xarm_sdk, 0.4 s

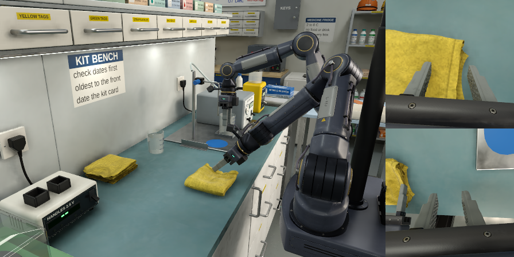R 484 -195 164, -6 17 -98, 3 -98 -17, 34. L 439 -12 48, 70 3 -72, 0 -100 -5, 53. Base. Camera 54 953 567, 44 -84 -33, -89 -46 1
right.set_servo_cartesian([484.1, -195.1, 164.4, -170.0, 3.1, 2.5])
right.set_gripper_position(265)
left.set_servo_cartesian([439.2, -12.4, 48.2, -176.2, -44.0, -2.9])
left.set_gripper_position(410)
base.move(0.0, 0.0, 0.0)

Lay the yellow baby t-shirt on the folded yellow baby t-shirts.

right.set_servo_cartesian([484.1, -194.9, 164.4, -170.0, 3.1, 2.5])
left.set_servo_cartesian([439.8, -12.4, 43.8, -176.2, -44.0, -2.9])
base.move(-0.1, -0.2, 0.0)
